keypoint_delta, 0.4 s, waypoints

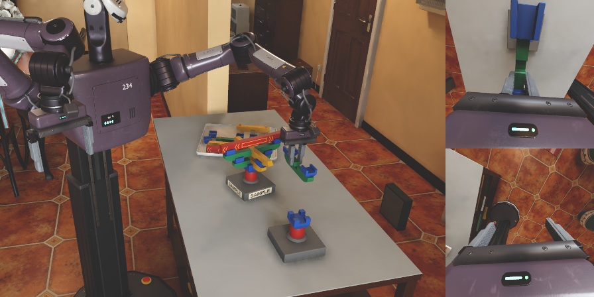R -346 481 865, 0 100 0, -72 0 -69, 110. L 259 696 1261, 0 100 0, -96 0 -29, 21. Base. Camera 977, 1 46 89, 100 -2 0

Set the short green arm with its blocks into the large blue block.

R499500501501499500501499500 L505586451520499504481499492 B500500500
